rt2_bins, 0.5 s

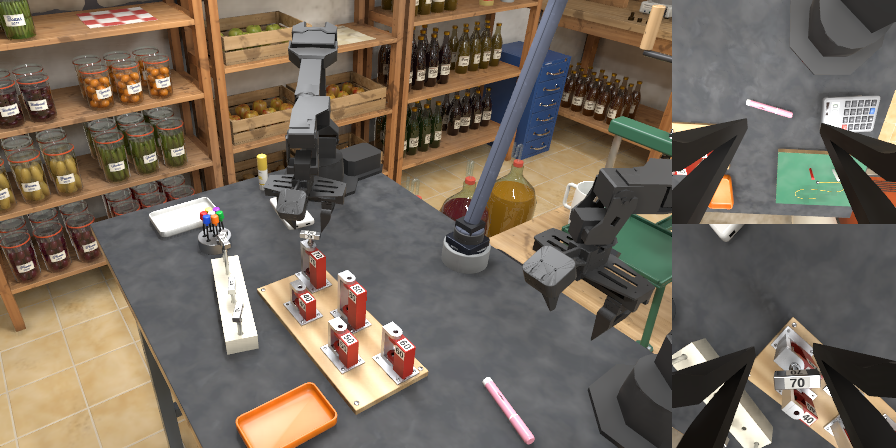R 308 -152 127, -8 -8 -99, -67 74 0, 52. L 211 355 211, 0 0 -100, 6 100 0, 66. Camera 807 614 733, -50 -67 -55, -81 59 1

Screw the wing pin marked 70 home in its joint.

0 157 142 129 152 102 132 53 128 128 128 128 128 128 0
